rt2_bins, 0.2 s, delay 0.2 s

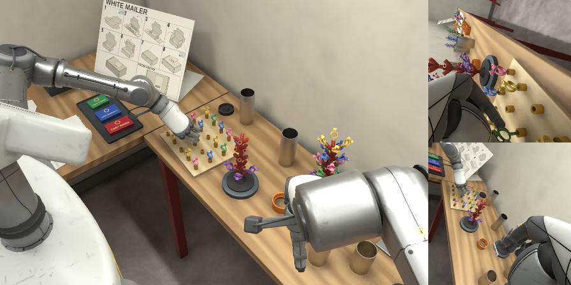R 388 -196 389, 0 0 -100, 71 70 0, 104, tips 9 -10 133, 25 112 135, 7 113 135, -11 113 131. L 589 377 56, 59 0 -81, 8 100 5, 8, tips 16 -33 134, 17 -67 135, 7 -47 76, -11 -43 68. Base. Camera 69 -405 960, 43 56 -71, 77 -64 -3

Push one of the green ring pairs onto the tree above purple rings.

0 128 128 128 128 128 128 0 128 128 128 128 128 128 128 128 128 128 128 128 134 106 157 128 127 127 255 128 128 128 128 128 128 128 128 127 128 128 127 128 128 128
